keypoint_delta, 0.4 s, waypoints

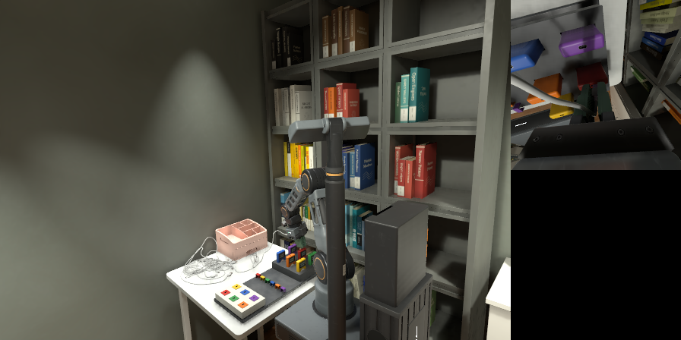R 187 633 1342, 25 97 -1, 73 -18 65, 10. Base. Camera 762, -1 18 98, 100 6 0

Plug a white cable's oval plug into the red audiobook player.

R500504500506498507493501495 B500500500
